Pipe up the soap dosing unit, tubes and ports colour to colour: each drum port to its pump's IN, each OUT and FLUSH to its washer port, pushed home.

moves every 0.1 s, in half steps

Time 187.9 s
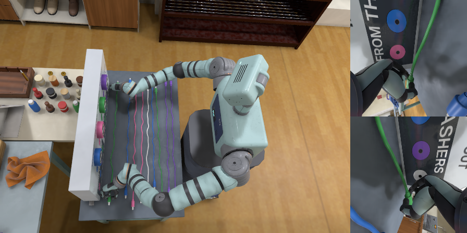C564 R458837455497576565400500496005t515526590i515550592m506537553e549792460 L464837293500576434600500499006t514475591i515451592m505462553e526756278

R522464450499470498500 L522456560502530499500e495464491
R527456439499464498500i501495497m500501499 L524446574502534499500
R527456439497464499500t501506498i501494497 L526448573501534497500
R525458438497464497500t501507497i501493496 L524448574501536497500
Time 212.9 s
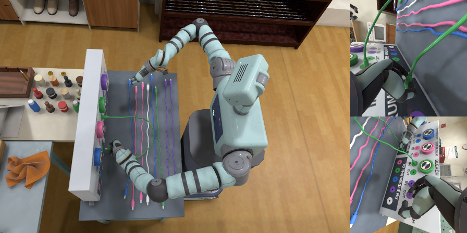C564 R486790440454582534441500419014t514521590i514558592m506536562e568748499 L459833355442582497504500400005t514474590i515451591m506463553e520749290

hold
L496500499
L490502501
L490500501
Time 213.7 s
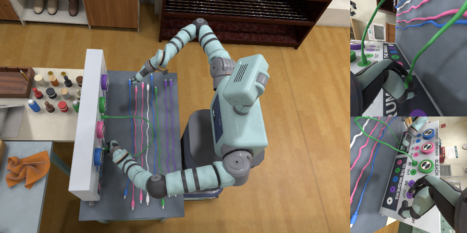C564 R486790440454582534441500419014t514521590i514558592m506536562e568748499 L455834355442582497504500400005t515474590i515451591m506463553e520750293

hold
Lt501495499i501506497m500499499
Lt501494498i502507496
Lt501492497i502509495
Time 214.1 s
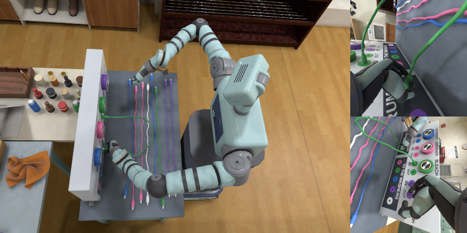C564 R486790440454582534441500419014t514521590i514558592m506536562e568748498 L455834355442582497504500400005t515474590i516451591m506462553e520750294

L499498498t501491497
L499498498t501490496i501510495
L497498497
L495496498t501489496i502511495
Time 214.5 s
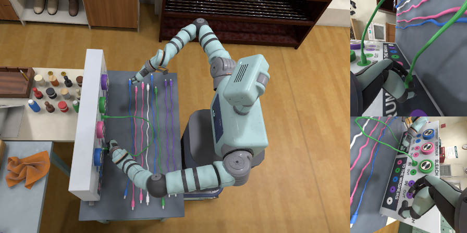C564 R486790440454582534441500419014t514521590i514558592m506536562e568748498 L455834356442582497504500400005t516474590i516451591m506462553e519750294

L492496496i502511494
L492500494
L496500499
L496498501
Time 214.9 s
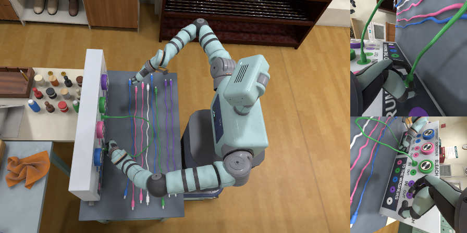C564 R486790440454582534441500419014t514521590i514558592m506536562e568748498 L454834355442582497504500400004t517474590i523453591m506462553e519750295

hold
hold
hold
L501494502
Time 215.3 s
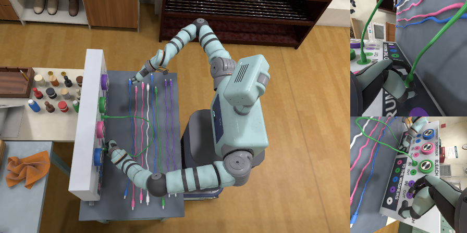C564 R486790440454582534441500419014t514521590i514558592m506536562e568748498 L454834355442582497505500400004t517474590i523453591m506462553e519750295

hold
L498498501
L496500499
L494500502t501489496i495510494
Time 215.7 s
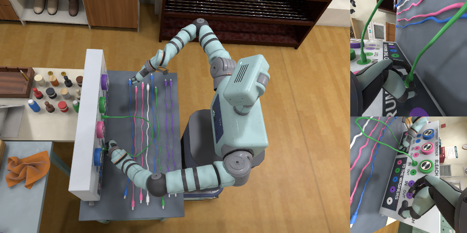C564 R486790440454582534441500419014t514521590i514558592m506536562e568748498 L454834355442582497505500400004t517474590i523453591m506462553e519750295

L495498504
R500498500 L494496502
L497496497
Lt501488495i500509495
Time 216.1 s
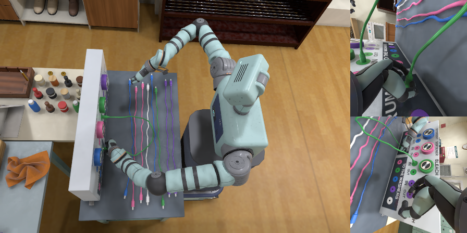C564 R486790440454582534441500419014t514521590i514558592m506536562e568748498 L453834356442582497504500400004t518474590i517452591m506462553e519750296

hold
hold
hold
L501496497t500491497i499508496
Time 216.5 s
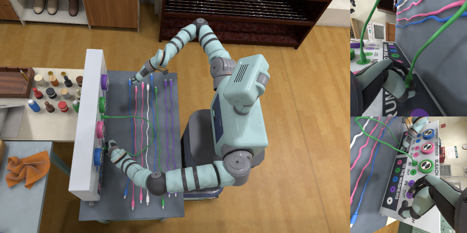C564 R486790440454582534441500419014t514521590i514558592m506536562e568748499 L453834356442582497504500400004t518474590i518452591m506462553e519750296

L505496496t500497499i499503499
L507496495t500501500i501500500
L509496495i501499500
L516496496t501502499i501499499
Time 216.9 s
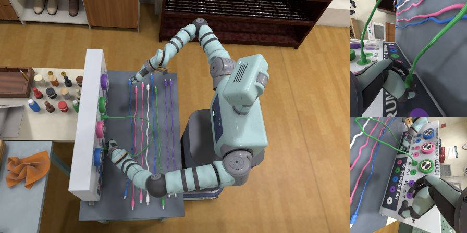C564 R486790440454582534441500419014t514521590i514558592m506536562e568748499 L454834355442582497504500400007t517475591i518450592m506462553e519750294

L522496496i500498499
L522494496t499505501i500494500m500501501
L518494498t498504500i499493500m500501505
L512496498t497501500i498495501
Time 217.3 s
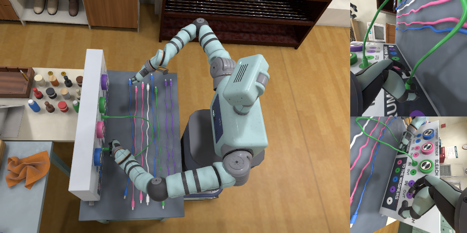C564 R486790440454582534441500419014t514521590i514558592m506536562e568748499 L458834355442582497504500400014t516480591i517444591m506463555e520750291

Lm500500505
Li498500500m499500505
Lt499499500i498500500
Lt500497500i499503500m500500503
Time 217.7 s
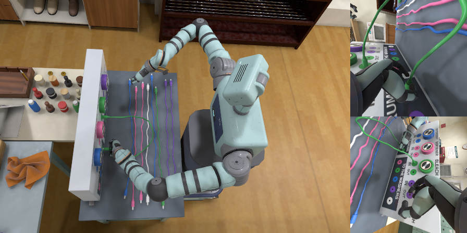C564 R486790440454582534441500419014t514521590i514558592m506536562e568748499 L458834355442582497504500400013t515479590i515443592m505463561e520750291

L501496497t500495500i500505500
hold
L501496497t500497500i501505500
Lt500498500i500505500
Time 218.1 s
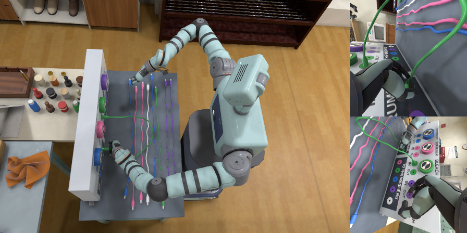C564 R486790440454582534441500419014t514521590i514558592m506536562e568748499 L458833355442582497504500400006t515474591i515448592m506463562e520750291

Lt500498500i500505500
Lt500498500i501505500
Lt500498500i501505500
Lt500497500i500500499
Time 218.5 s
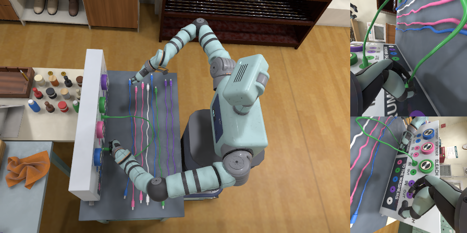C564 R486790440454582534441500419014t514521590i514558592m506536562e568748499 L458833355442582497504500400001t515472591i516453593m506463562e520750291

Lt500499499i500502498
Lt501496497i501506496m500500498
L502496499t501493496i502510495m500500497
L500494500t501492496
L497496499t500490496i501510495m500500497
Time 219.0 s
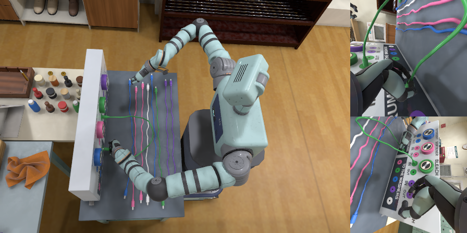C564 R486790440454582534441500419014t514521590i514558592m506536562e568748499 L458833355442582497504500400001t515472590i517454592m506463560e520749291

L492498496t500490495
L486498497m500500497
L484498497i499510494
L481498494
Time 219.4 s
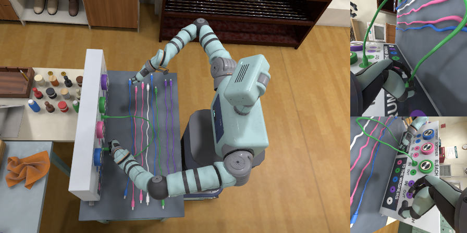C564 R487790440454582534441500419014t514521590i514558592m506536562e568748498 L457833355443582497504500400001t516472590i518454592m506463556e520750292

L478500493m500500498
L476500492
L476500492
L478502493m500499498
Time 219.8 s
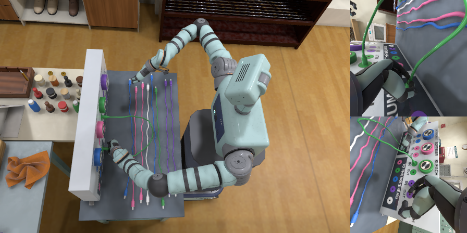C564 R487790440454582534441500419014t514521590i514558592m506536562e568749498 L456834356443582498504500400002t516473590i516454591m506463555e519750294

L482498492
hold
L481498490
hold
hold
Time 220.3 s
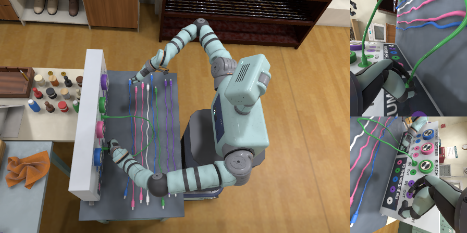C564 R487790440454582534441500419014t514521590i514558592m506536562e568749498 L456834356443582498504500400002t517473590i516454590m506462553e519750295

R491506510500506500500 L494496489t499490496i501507497
R485514522501512502500 L505496490t499496499i500499500m500501504
R486516526503516501500 L506498492t498504500i499491501m500502508
R490514525503516501500 L504496494t499508501i499489500m500500507
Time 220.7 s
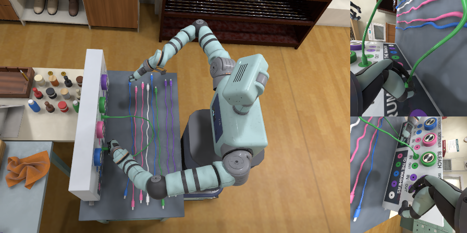C564 R484793445456582538435500424014t514521590i514558592m506536562e568750498 L456834355442582497504500400002t515472590i516451591m506463557e520750292

R492512526503516501500 L506494498t498509502i498489501m500500505
R493512528503516501500 L508490499t499505500m500500503
R491514529503514501500 L517484500t500501499i500498500
R489514527503514501500 L525474499500498500500
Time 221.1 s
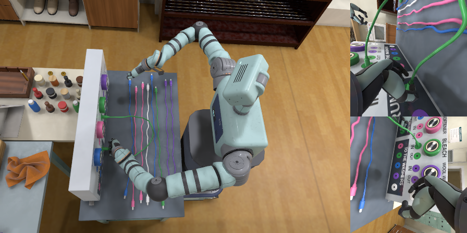C564 R481797452461581545426501433014t514521590i514558592m506536562e569753498 L459831355442582497505500400015t514480591i514441592m506463562e520748291

R490514525503516501500 L533446497500486500500i500501500
R491516522503516501500 L542416493498474501500e501436468
R492516520503516501500 L549404495499470503500e504428471
R493516522503516501500 L551404494499468503500
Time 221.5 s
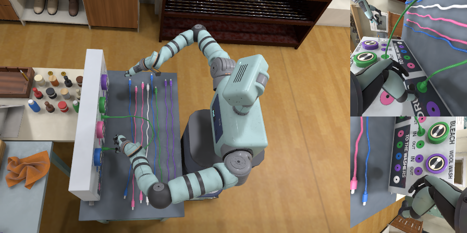C564 R479801458467580550418502443014t514521590i514558592m506536562e568757497 L468814354443581485524499403014t514479590i514442592m506463562e521736283

R492520520501516502500 L549404493498466501500
R493522517501516502500 L547410488498466501500
R494522513503514501500 L542426470496466501500
R495524510503514501500 L536448451496464501500e513462483
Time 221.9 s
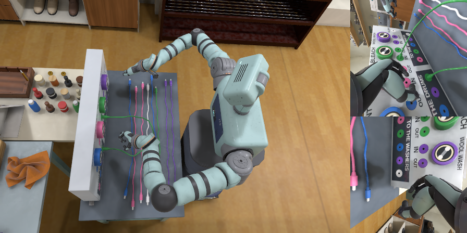C564 R477807462472579555412501453014t514521590i514558592m506536562e567763495 L477796349448580470548498412014t514479590i514442592m506463562e523724279

R497526510503516501500 L525478427499464503500e517480471
R498528507503516501500 L518502408499464503500e521498458
R499528504503514501500 L513516400498466501500e523508458
R501530502503514501500 L510520399496466501500
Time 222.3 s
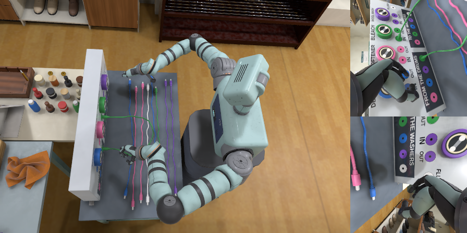C564 R476813464478578558407501462014t514521590i514558592m506536562e566769491 L481797332455579458567498425014t514479590i514442592m506463562e528722270

R501532502503516501500 L512522398496466501500
R501532502503516501500 L512526402499466503500
R501532502503514501500 L509538412497466503500
R501532502503514501500 L507550425496466501500e505536490
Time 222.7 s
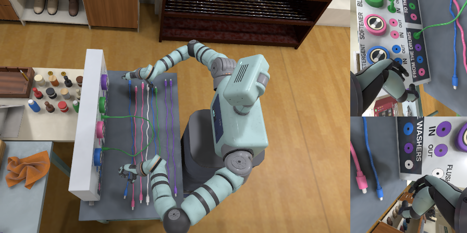C564 R476822465485577562403501475014t514521590i514558592m506536562e565777487 L483805308468577445585498448014t514479590i514442592m506463562e534727261

R501532502503516501500 L503564450496466501500e488544508
R501534502503516501500 L501574472497470503500e480560522
R499534503501514502500 L501580485499472503500e477564532
R501532502501514502500 L501582491499472503500
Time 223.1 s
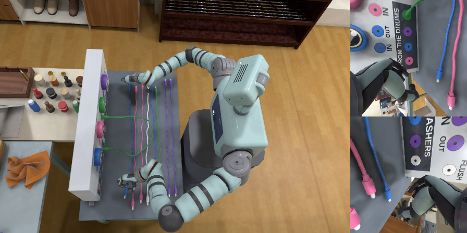C564 R476830466492576564401501486014t514521590i514558592m506536562e564783482 L483823301481576438595499469014t514479590i514442592m506463562e531739265

R503532501503516501500 L502582493499474503500
R501530502503514501500 L502574493499476503500
R502516499503508501500 L503546497
R502502499 L502512499500496500500
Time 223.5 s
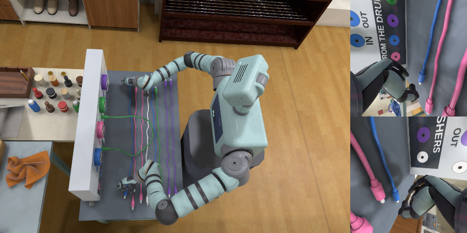C564 R476836466497575566400500495014t514521590i514558592m506536562e563788477 L484836300489575435599500483014t514479590i514442592m506463562e529753271

hold
hold
hold
hold
L500498500
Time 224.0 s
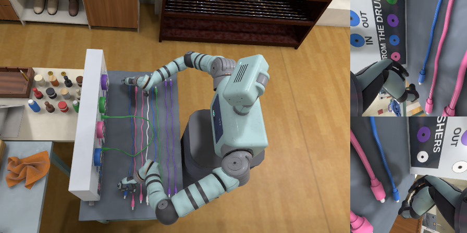C564 R476836466497575566400500495014t514521590i514558592m506536562e563788477 L484836300489575435599500483014t514479590i514442592m506463562e529753271

R499496498
hold
L502496499
hold
hold
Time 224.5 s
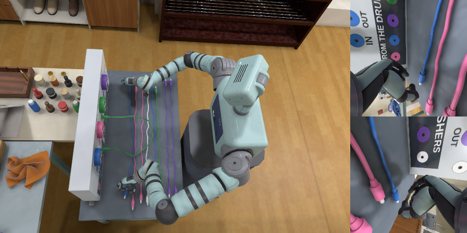C564 R476836466497575566400500495014t514521590i514558592m506536562e563788477 L483836300489575435599500483014t514479590i514442592m506463562e529753271

R502518499 L500518500500502500500
R502538499 L501538502500504500500e497522516
R504540499 L503540501
R502532499 L502532499
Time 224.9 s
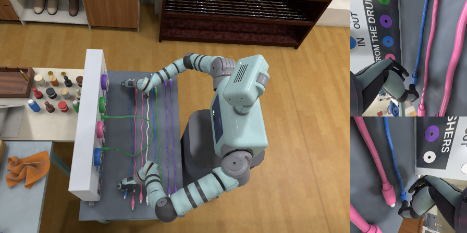C564 R476843466497575566400500495014t514521590i514558592m506536562e563790475 L483842301488575435598499482014t514479590i514442592m506463562e528757273

R502516499 L502518499
hold
hold
hold
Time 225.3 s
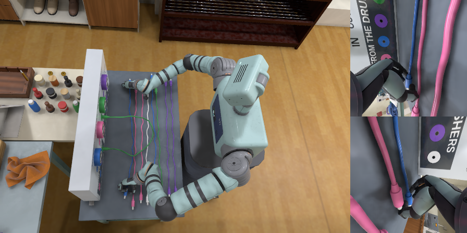C564 R476845466497575566400500495014t514521590i514558592m506536562e563791474 L483845301488575435598499481014t514479590i514442592m506463562e529758274

hold
R502498499t500503500i500497500 Lt500497501i500504500
R503498501t500505500i500495500 L501500497t501496500i501505500
Li501505500
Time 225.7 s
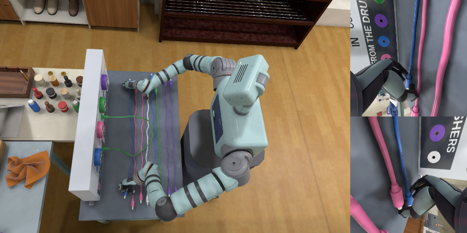C564 R476845466497575566400500495011t514523590i514556591m506536562e563791474 L483845301488575435598499482011t514478591i514445592m506463562e529759274

Ri501495500 Lt501497500i501505500
Ri500495500 Lt500497500i500505500
Rt500502500 Li500505500
Rt500498500i500499500 Lt500501500i500501500
